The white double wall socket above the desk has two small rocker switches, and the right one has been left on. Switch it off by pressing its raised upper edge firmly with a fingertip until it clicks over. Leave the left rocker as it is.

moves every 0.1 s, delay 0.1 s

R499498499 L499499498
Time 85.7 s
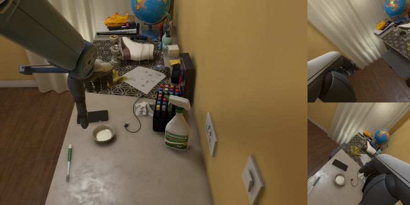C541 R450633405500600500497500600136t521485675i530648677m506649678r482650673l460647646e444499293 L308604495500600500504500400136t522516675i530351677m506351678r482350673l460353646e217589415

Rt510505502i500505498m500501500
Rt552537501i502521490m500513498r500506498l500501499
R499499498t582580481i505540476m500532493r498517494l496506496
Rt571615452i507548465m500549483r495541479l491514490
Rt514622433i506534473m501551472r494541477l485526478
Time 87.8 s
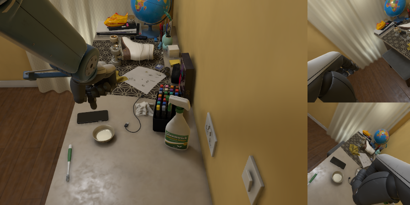C541 R457637405509600503494498600000t544575617i524569677m509562606r486557594l468555585e444499297 L307604495500600500504500400136t522516675i530351677m506351678r482350673l460353646e217589415

R535522499504497483500t491493498
R536523499504496482500t495497499e505505537
R537523498505496482500t498497498e509510537
R539524497505496482500e510513540
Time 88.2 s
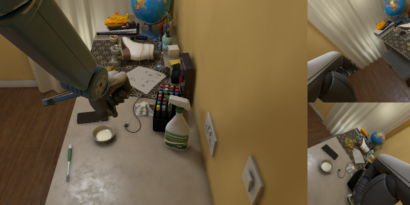C541 R473647406531594510488494599000t535564615i524570677m509562606r486557594l469555585e445500310 L307604495500600500504500400136t522516675i530351677m506351678r482350673l460353646e217589415

R538523498504496482500
R538524498504496482500t498500499i498500500
R538523499505496482500e519528533
R539523498505497482500t498501499i499500500e521533529
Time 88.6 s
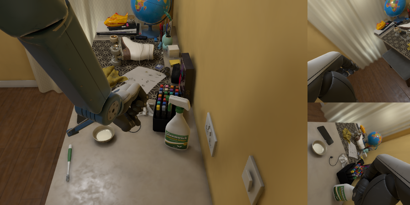C541 R491657407553583518480491598000t533562614i524569677m509562606r486557594l469555585e451509323 L307604495500600500504500400136t522516675i530351677m506351678r482350673l460353646e217589415

R540523498504497482500e522537523
R540523498504496482500t499501500e524542517
R540522498504496482500e526545511
R538520498504497483500t499500500e525544506
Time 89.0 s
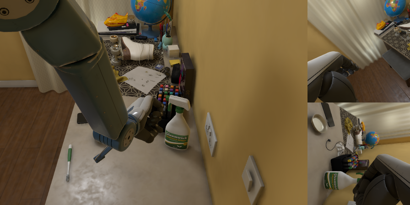C541 R509666408570566527472491596000t531563614i524569677m509562606r486557594l469555585e460524330 L307604495500600500504500400136t522516675i530351677m506351678r482350673l460353646e217589415

R534517498504497485500e522542502
R528513498504497487500t499500500i500499500e518537499
R522509498503498489500e514531498
R516505498502499492500
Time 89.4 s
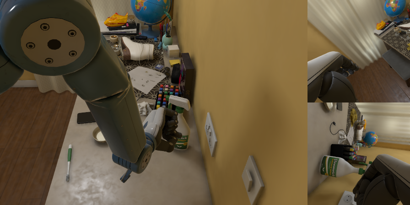C541 R524673408580549533466492594000t530563614i524568677m509562606r486557594l469555585e467538330 L308604495500600500504500400136t522516675i530351677m506351678r482350673l460353646e217589415

R511502499502499495500
R506501499501499497500
hold
hold
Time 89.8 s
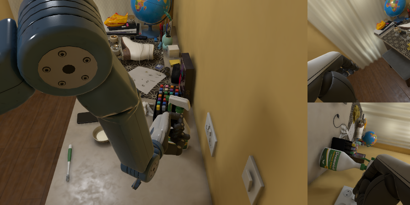C541 R529674409583543536464492593000t530563614i524568677m509562606r486557594l469555585e469542329 L307604495500600500504500400136t522516675i530351677m506351678r482350673l460353646e217589415

hold
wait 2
R499497499
R498496498
hold
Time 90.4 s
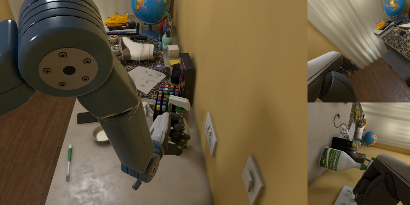C541 R529674409583543536464492593000t530563614i524568677m509562606r486557594l469555585e469541329 L308604495500600500504500400136t522516675i530351677m506351678r482350673l460353646e217589415

hold
hold
R508497503
R517496507
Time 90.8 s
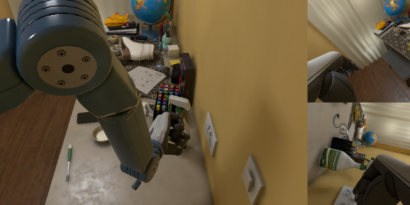C541 R530673409583543535464492593000t530563614i524568677m509562606r486557594l469555585e469542329 L307604495500600500504500400136t522516675i530351677m506351678r482350673l460353646e217589415

R525494509e503509501
R528494509e504511501
R526494507e504511499
R521495503e504510498
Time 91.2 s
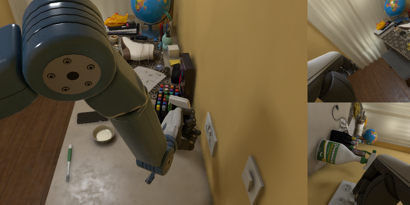C541 R541672414583543535464492593000t530563614i524568677m509562606r486557594l469555585e470544329 L308604495500600500504500400136t522516675i530351677m506351678r482350673l460353646e217589415

R515497500
R510497499
R507498499
R506497499i500499500
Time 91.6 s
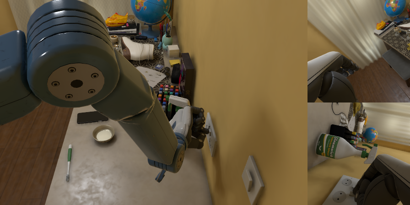C541 R546672414583544536464492593000t530563614i524568677m509562606r486557594l469555585e471546328 L307604495500600500504500400136t522516675i530351677m506351678r482350673l460353646e217589415

R507498499
R506499499
Ri500501500
R506499499
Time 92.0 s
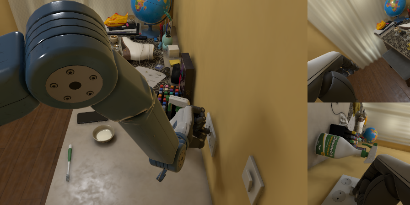C541 R547672414583544536464492593000t530563614i525566676m509562606r486557594l469555585e471547328 L307604495500600500504500400136t522516675i530351677m506351678r482350673l460353646e217589415

Ri500503501 L500499498
Ri499503501
R505499498i499504501
R499499498
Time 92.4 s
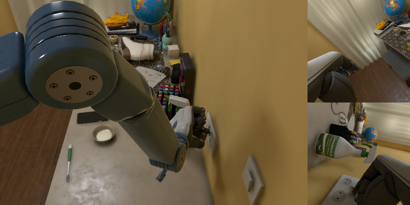C541 R547672414583544536464492593000t530562614i525567676m509562606r486557594l469555585e471547328 L307604495500600500504500400136t522516675i530351677m506351678r482350673l460353646e217589415

R491498499i499503501
R477496498i499504501e497494505
R462493497i499503501e494487508 L498498499
R451488496i500501500e491481508
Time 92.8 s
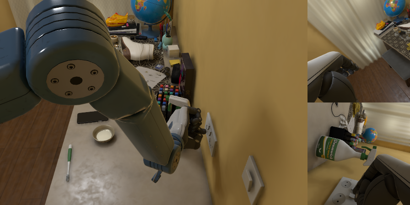C541 R539671413583543536464492593000t530562614i524568677m509562606r486557594l469555585e470542329 L308604495500600500504500400136t522516675i530351677m506351678r482350673l460353646e217589415

R446483496i500501500e489477506
R447478494i500499500e487474506 L497499498
R452475491i500499500e485471505 L501499498
R460474491e485473504
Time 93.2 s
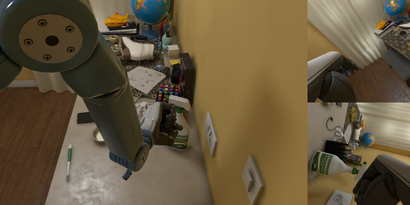C541 R517663410583543536464492593000t530563614i524568677m509562606r486557594l469555585e463530331 L307604495500600500504500400136t522516675i530351677m506351678r482350673l460353646e217589415

R468476491e485476504 L501499498
R477480494
R485486495
R492492497
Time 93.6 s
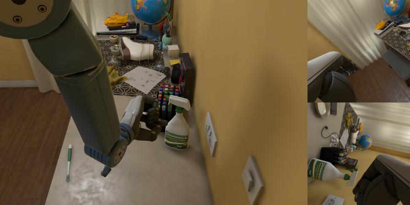C541 R507655407583543536464492593000t530563614i524568677m509562606r486557594l469555585e458520331 L308604495500600500504500400136t522516675i530351677m506351678r482350673l460353646e217589415

hold
hold
hold
Ri500501500
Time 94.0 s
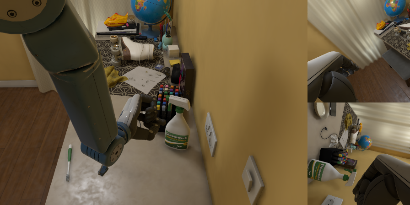C541 R506655407583543535464492593000t530563614i524568677m509562606r486557594l469555585e457520331 L308604495500600500504500400136t522516675i530351677m506351678r482350673l460353646e217589415

R499497499t499501511i499512503m500500505r500500502
Rt497491539i498538507m499503528r500497518l501497507
Rt494459560i500562505m497532559r498514554l500500537
Rt493425548i503564499m497576563r496566575l495535565
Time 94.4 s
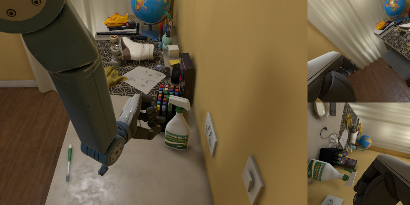C541 R506654407583543535464492593010t527553654i523601683m507566638r486554617l470551597e457520331 L307604495500600500504500400136t522516675i530351677m506351678r482350673l460353646e217589415

Rt495433522i506540496m498573540r496590557l489583555
Rt498463501i506524495m500548512r499566524l492587522
Rt499488497i503511497m500522500r500528500l498551496
Rm500512500r500514497l501517493
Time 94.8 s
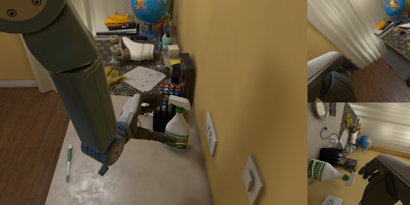C541 R506654407583543535464492593136t522487676i530646678m505642678r482639675l460639650e457520331 L308604495500600500504500400136t522516675i530351677m506351678r482350673l460353646e217589415

Rl500508496
hold
hold
hold
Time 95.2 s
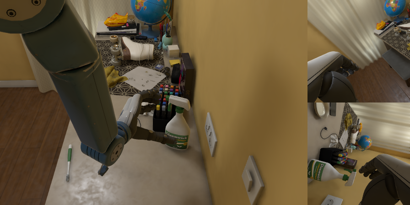C541 R506654407583543535464492593136t521485675i530649677m505649678r482650672l460647646e457520331 L308604495500600500504500400136t522516675i530351677m506351678r482350673l460353646e217589415

hold
hold
hold
hold
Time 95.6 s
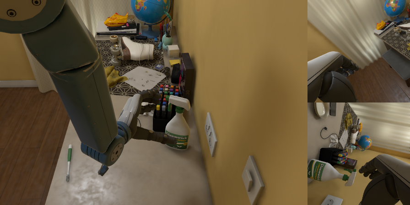C541 R506654407583543535464492593136t521485675i530649677m505649678r482650672l460647646e457520331 L308604495500600500504500400136t522516675i530351677m506351678r482350673l460353646e217589415

hold
hold
hold
hold
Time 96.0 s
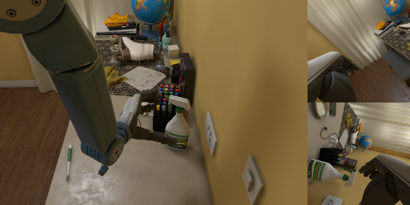C541 R506654407583543535464492593136t521485675i530649677m505649678r482650672l460647646e457520331 L308604495500600500504500400136t522516675i530351677m506351678r482350673l460353646e217589415

done
